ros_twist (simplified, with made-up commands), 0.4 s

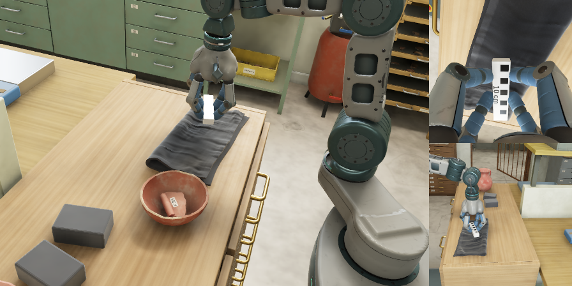R 479 -210 83, 0 0 -100, 88 -48 0, 35, tips 0 -26 158, 29 0 157, 0 28 157, -27 0 157. Camera 312 588 578, 14 -79 -59, -96 -25 11

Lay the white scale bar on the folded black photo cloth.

twist: {linear: {x: -0.092, y: -0.091, z: -0.032}, angular: {x: 0.00, y: 0.00, z: -0.62}}
gripper: {position: 0.020}
thumb: {thumb_x: 0.000, thumb_y: 0.000, thumb_z: 0.000}
index: {index_x: 0.000, index_y: 0.000, index_z: 0.000}
middle: {middle_x: 0.003, middle_y: 0.000, middle_z: 0.000}
ring: {ring_x: 0.000, ring_y: 0.000, ring_z: 0.000}
